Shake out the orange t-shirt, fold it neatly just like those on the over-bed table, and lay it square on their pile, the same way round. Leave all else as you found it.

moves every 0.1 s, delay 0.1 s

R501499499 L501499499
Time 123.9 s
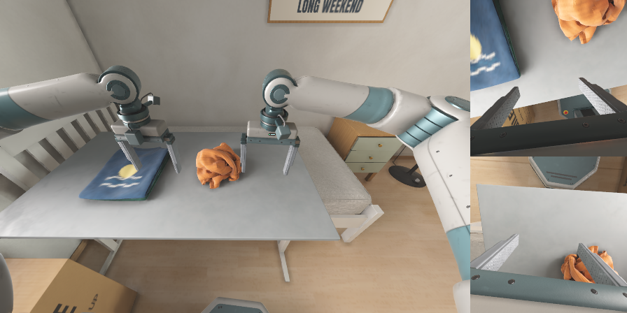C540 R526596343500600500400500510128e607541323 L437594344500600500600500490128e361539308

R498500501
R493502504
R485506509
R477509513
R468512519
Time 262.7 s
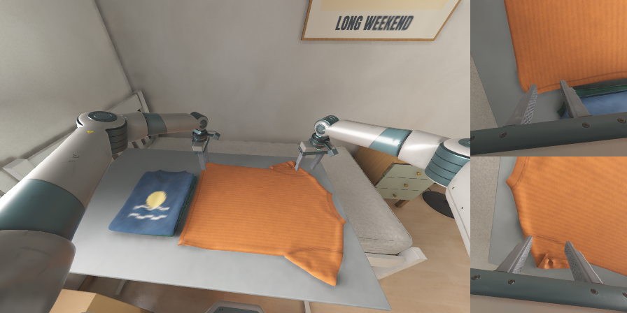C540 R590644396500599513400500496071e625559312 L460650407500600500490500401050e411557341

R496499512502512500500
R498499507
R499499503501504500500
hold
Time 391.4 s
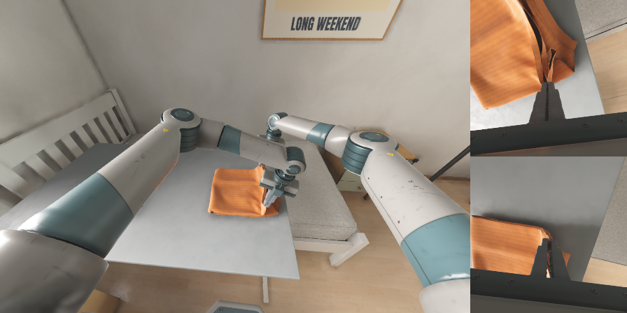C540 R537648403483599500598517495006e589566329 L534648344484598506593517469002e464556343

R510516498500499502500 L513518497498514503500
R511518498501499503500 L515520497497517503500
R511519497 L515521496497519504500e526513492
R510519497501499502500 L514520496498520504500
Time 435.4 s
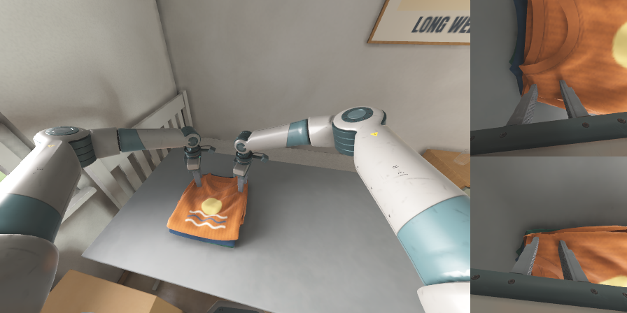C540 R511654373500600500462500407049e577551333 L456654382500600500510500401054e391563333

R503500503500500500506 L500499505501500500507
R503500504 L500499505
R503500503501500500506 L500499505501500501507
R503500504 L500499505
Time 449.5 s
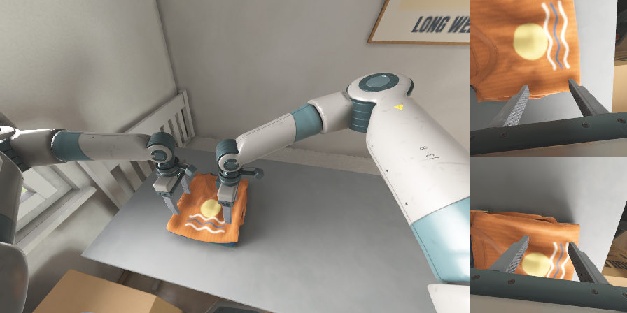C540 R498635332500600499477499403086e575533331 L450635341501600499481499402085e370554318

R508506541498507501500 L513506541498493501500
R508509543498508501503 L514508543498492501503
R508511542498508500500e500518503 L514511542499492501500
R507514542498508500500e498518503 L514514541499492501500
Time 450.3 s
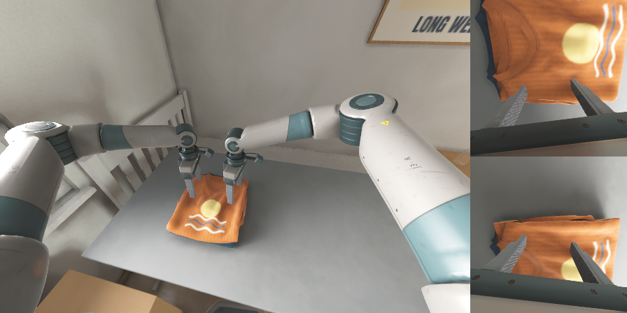C540 R502645357499600494462494408095e576545332 L458645365499600493497493400095e386559330

R504513513 L505512514
hold
hold
hold
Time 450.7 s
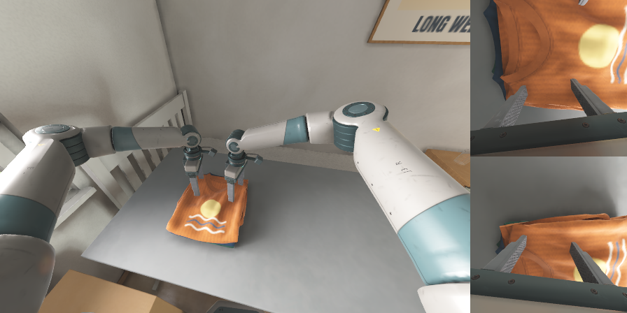C540 R503648361499600494460494409095e575548333 L459648369500600494500494400095e388561331

hold
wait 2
R500501499 L501501499
R500503499 L501504499
R500506499 L501506499
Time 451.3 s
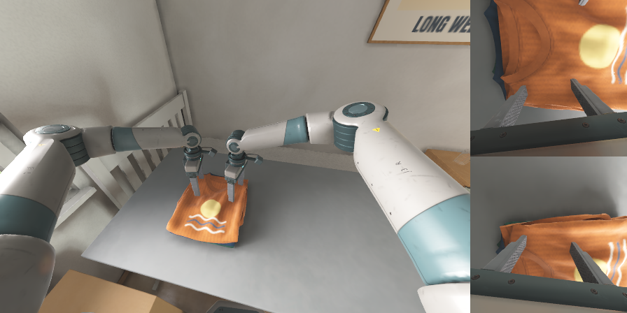C540 R502649361499600494460494409095e575548333 L459649369500600494500494400095e388561331

R501507499 L500507499
R501507499 L500507499
R501507499 L500507499
R501507499 L501506499
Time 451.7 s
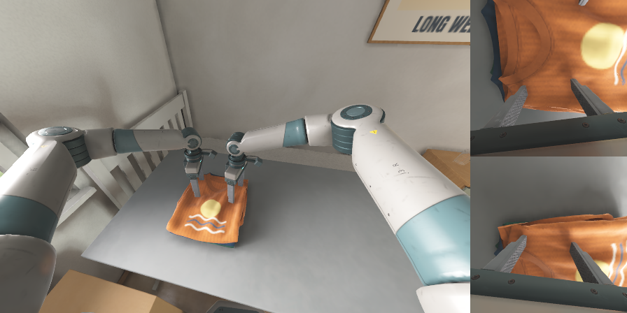C540 R502651361499600494460494409095e575550333 L459651369500600494500494400095e388563331

R501507499 L501506499e505501503
R501507499 L501507499e504502502
R501507499 L501507499
R501507499 L501507499
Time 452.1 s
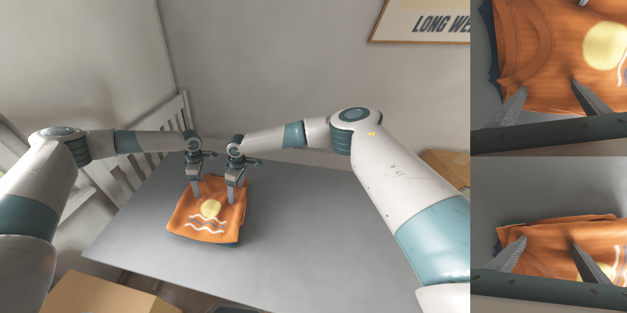C540 R502653361499600494460494409094e575551333 L459653369499600494500494400094e389563331

R501499499 L501499499
hold
hold
hold
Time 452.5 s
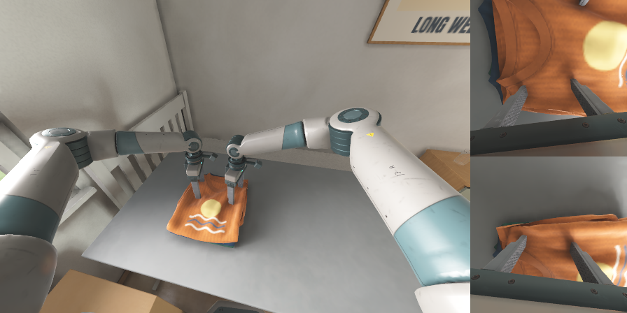C540 R502653361499600495460495409094e575551333 L459654370499600494500494400094e389563332

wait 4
R501500498
R501500499 L501500500
R501500501 L501500502
R502500504 L501500503
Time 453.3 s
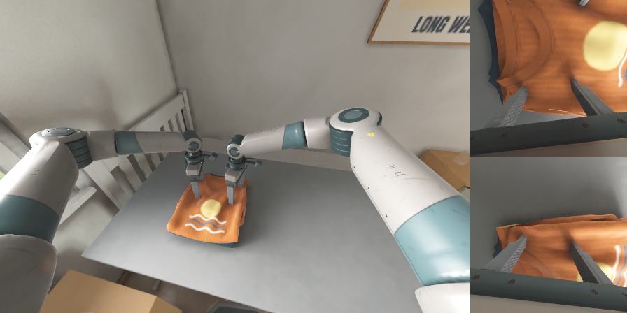C540 R503653361499600494460494409095e575551333 L459654370499600494500494400094e389563332

R502500505 L502500505
R502501506 L502500505
R502501506 L502500506
hold
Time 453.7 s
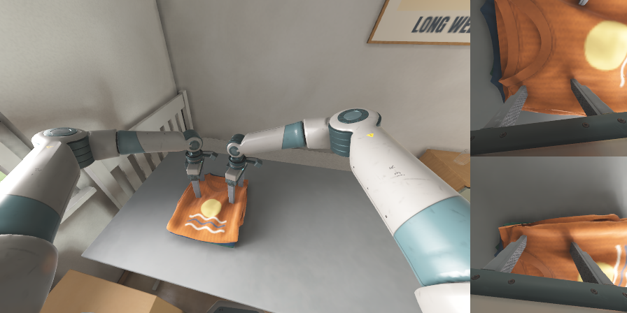C540 R503653363499600494459494409094e574552333 L459654371499600494500494400094e390563332

R501500503 L501500503
hold
hold
hold
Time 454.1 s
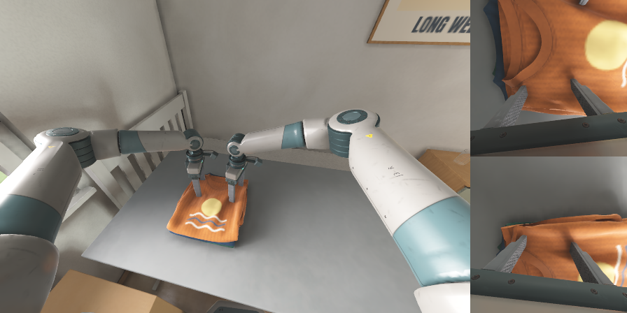C540 R503653364499600494459494409094e574552333 L459654372499600494500494400094e391564332

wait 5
R501500501 L501499500
R501500502 L502499502
R502500504 L502500504
R502500505 L502500505
R502500506 L502500505
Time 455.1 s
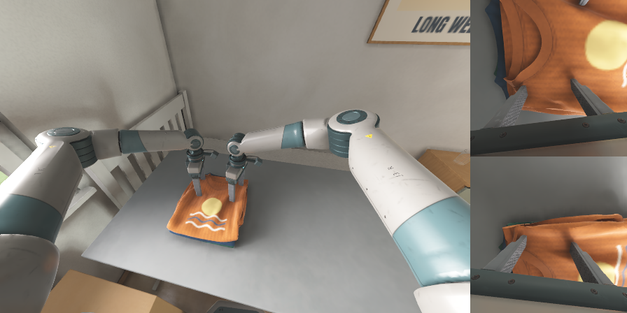C540 R503654365499600494459494409094e574553333 L460654373499600494500494400094e391564333

R502500506 L502499505
L502500504
R501501503
hold
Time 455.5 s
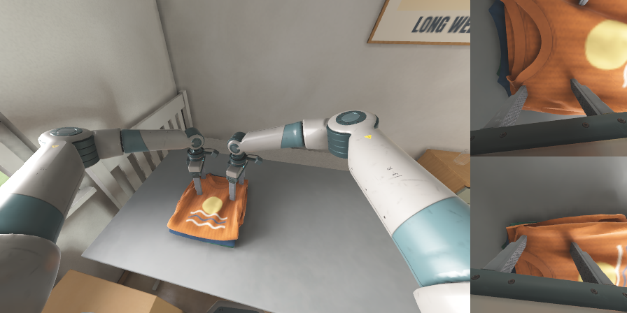C540 R504654366499600494459494409094e574553333 L460654375499600494500494400094e392564333

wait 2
R501500499
R501498499 L501498499
R501493499 L501493499
R501486499500501501500 L501485499500500501500
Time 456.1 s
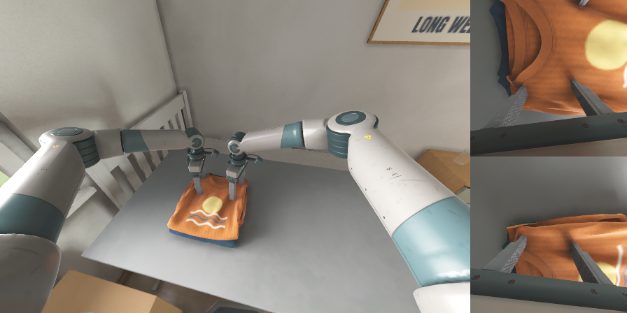C540 R504653366499600494459494409094e574553333 L460653375499600494500494400094e392564333

R501476499 L501475499
R501468497500500500496 L500467497501501501496
R501465491501497500500 L496464492502503500500
R501466484502495499493e507476497 L492466486502505500493
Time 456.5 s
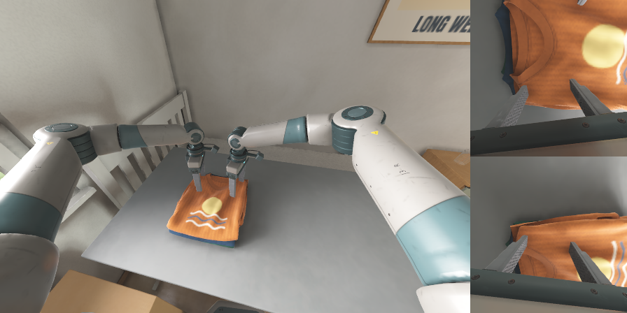C540 R504644365498600495460494408084e576548332 L459644374499600495498495400084e391559332

R501470478504492499500e509474496 L488470481503508499500
R501475474504491499496e508476496 L487475478503509499496
R502482475504491500500e509481496 L488481479504509499500
R502487480503492500500 L491487482503508500500
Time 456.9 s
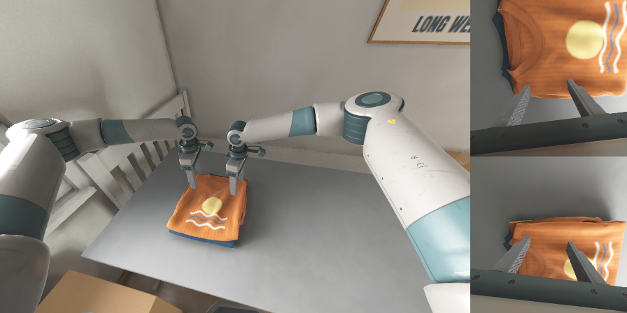C540 R504636358500600499469499405080e579540331 L455636368500600499489499401080e383555328

R502493487 L494493488
hold
hold
hold
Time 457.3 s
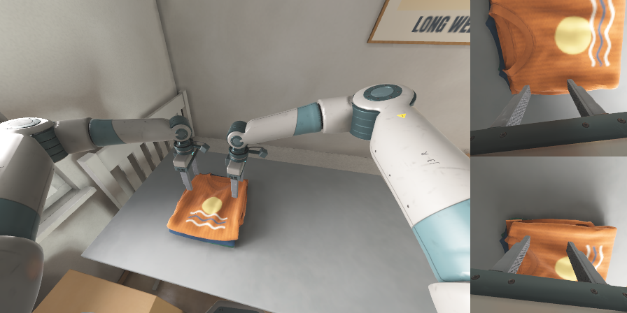C540 R504635356499600500472500404080e580537331 L454635366499600500486500401080e381554327

hold
R500499491500499500497 L498498491500501500497
R498499482500498500490 L495499482500502500490
R496501468500496500500 L489500469500504500500e481498486
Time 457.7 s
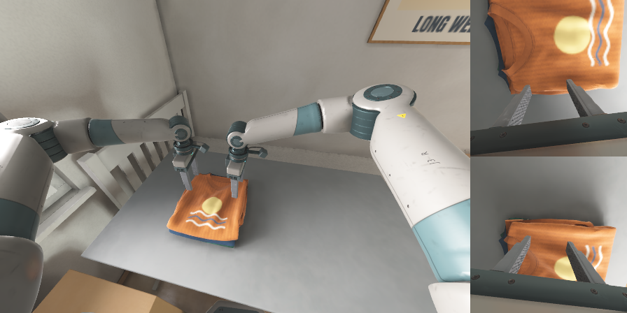C540 R504635354500600500472500404070e580537330 L454635364499600500485500401070e379554326

R495502457500495500492 L485502458500505500492e476500482
R495504450500495500500 L483504451500505500500e473502479
R495506447500496500492 L483507448500504500492e473504478
R495512448 L484513449
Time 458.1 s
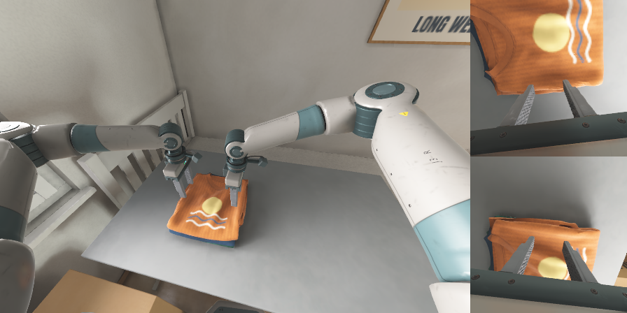C540 R502637341500600500477500403054e580536331 L449637351500600501480500402054e371554320

R495518451499499500496 L485518453499501500496
R497521459 L488520461
R498520469 L491519470
R499514480 L495513481
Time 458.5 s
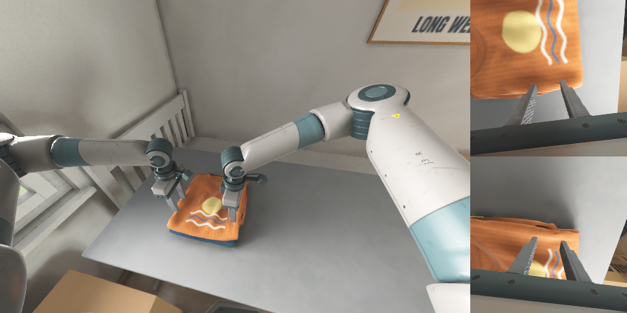C540 R501642328500600500478500402050e578539332 L444642338500600500479500402050e365558314

L498507490
hold
R501500498
L501499499
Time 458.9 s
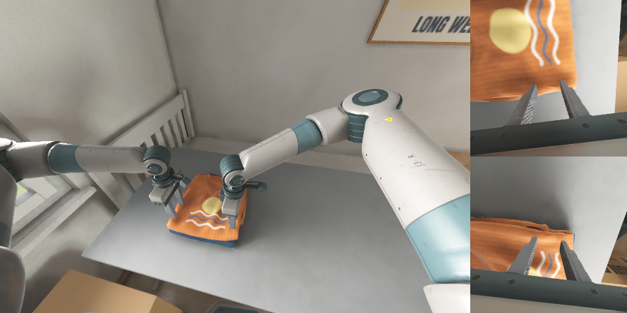C540 R500644325500600500478499402050e577540332 L443644336500600500479500402050e364559313

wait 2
R501502499 L501501499
R501504499 L501504499
R501506499 L501506499
R500507499e497503501 L501507499
